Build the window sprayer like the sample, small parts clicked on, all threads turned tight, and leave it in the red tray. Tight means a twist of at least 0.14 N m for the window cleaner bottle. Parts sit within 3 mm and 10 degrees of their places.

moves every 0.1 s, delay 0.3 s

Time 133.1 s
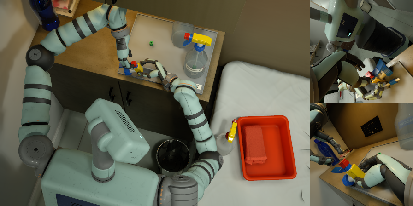C570 R488834401404529505506503600018t512527603i520557605m504558603e554860318 L479816403533594500501499600029t513482604i518440605m504440605e408785388

L507499496501500495500t500499500i496499500m500514490
R500499499 L517499491501499488500t500496500i495501500m501525464e499518503
R503496494501499499500 L528498486502497480500t501484496i498512497m502520460
R508492488501498498500 L537496483502495474500t500499500i498499500
R514487480502496496500 L542488479500493470500t500504501i499497501m500500492
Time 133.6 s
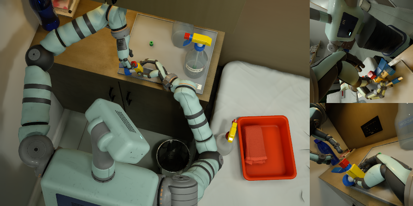C570 R488834401404529505506503600018t512527603i520557605m504558603e554860318 L482815401538592501501498600025t513481604i516440605m504449599e407785388

R518486472503493495500 L543482478497491468500m500500497
R522491465503491494500 L540476480494489468500
R525496463503491494500e526491475 L537471484492488468500
R524502465503492494500e520495473 L532467489489488469500
R521506469503492494500e515497473 L527464493486488470500
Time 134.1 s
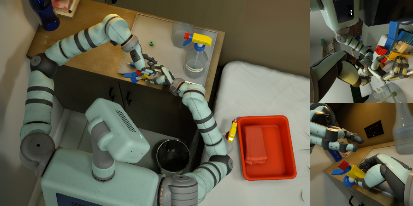C570 R495830391406535499499499600018t510527603i520557605m504559604e563857314 L505809392578562509487502599016t513480605i513440606m505463564e405803390

R515507477502494496500 L522463499483487472500
R509506485501496497500 L518463504481487474500
R504503493 L512465510479488476500
R501500498500499500500 L507468515477488477500
L503473519474488479500
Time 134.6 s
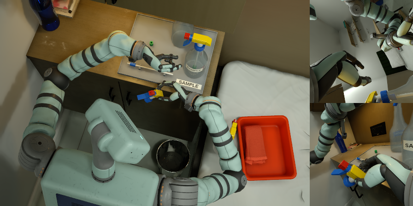C570 R507833375411544490486495599018t510527603i520557605m504559604e573854299 L521789389596517521474537589016t513480605i513440606m505463563e412823386

L500477522473489482500
L497483525472489484500
L495489525470490486500
L491495526470491487500
L488501527469491489500
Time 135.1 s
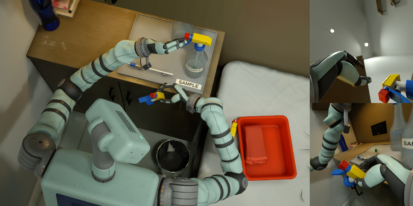C570 R508834374411545488484495599018t510527603i520557605m504559604e574854297 L524773401592495539481582555016t513480605i513440606m505463563e422835380

L488509527468491493500e489488506
L487516525467492495500e492496503
L486523521467492497500e494503500
L485528518467493500500
L483531513467494503500
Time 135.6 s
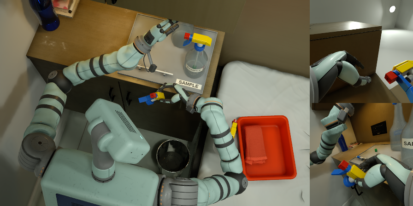C570 R508834374411545488484495599018t510527603i520557605m504559604e574854297 L519775417584506554495600496016t513480605i513440606m505463563e414826385

L482535508467494505500
L480538502467495507500e491505499
L478539497468496510500e489502500
L475540493469497513500e489500500
L473539488470498516500e488498500
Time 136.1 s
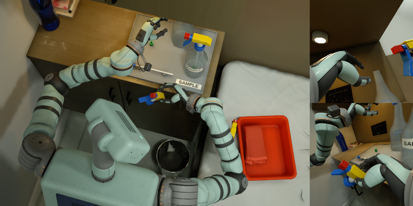C570 R507834374411545488484495599018t510527603i520557605m504559604e574854298 L510795424576543549496578437016t513480605i513440606m505463563e411830384

L470537484473499519500e487494501
L467535483476501522500
L466530483480502523500
L467524485483503523500
L473517488488504519500
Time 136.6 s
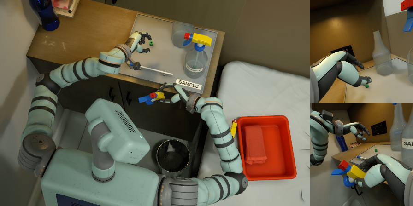C570 R507834374411545488484495599018t510527603i520557605m504559604e574854297 L494818418556581517485530406016t513481605i513440606m505463563e403830384

L481510492493503513500
L490503496496502507500
hold
hold
hold
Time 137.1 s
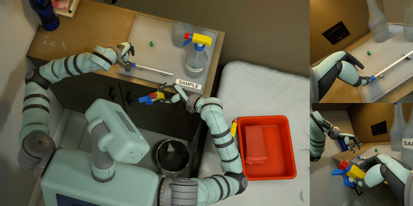C570 R507834374411545488484495599018t510527603i520557605m504559604e574854297 L479830411527596494474501403016t513480605i513440606m505463563e395823385

L501505499t500499500i500502500
L502512498
L504517498
L505519498
L504515498
